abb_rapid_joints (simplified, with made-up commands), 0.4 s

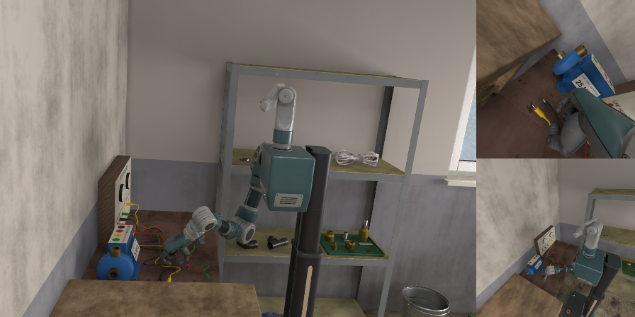R joints 14 -3 -49 109 -24 -101 37, 427 78 64, -3 -18 -98, 100 2 -4, 12, tips 18 28 106, 17 66 107, 6 43 74, -10 40 66, -21 39 59. Torso joints 747. Base. Camera 414 1512 851, -13 -96 -24, -99 11 8
MoveAbsJ [14.1,-2.8,-49.4,108.6,-23.6,-101.5,37.0], v10, fine, tool0;
g_MoveTo 12.1;
Set_thumb [17.5,27.7,106.4];
Set_index [17.4,66.4,107.5];
Set_middle [5.8,43.2,74.3];
Set_ring [-10.0,40.1,65.9];
Set_little [-21.4,39.0,59.3];
Set_torso [746.6];
Set_base [0.0,0.0,0.0];

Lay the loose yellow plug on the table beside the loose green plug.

MoveAbsJ [17.0,-0.7,-55.5,102.4,-20.0,-98.3,53.4], v150, fine, tool0;
g_MoveTo 11.9;
Set_thumb [17.6,27.8,106.4];
Set_index [17.3,65.9,107.4];
Set_middle [5.7,43.3,74.5];
Set_little [-20.9,39.1,59.1];
Set_base [0.1,0.1,0.0];
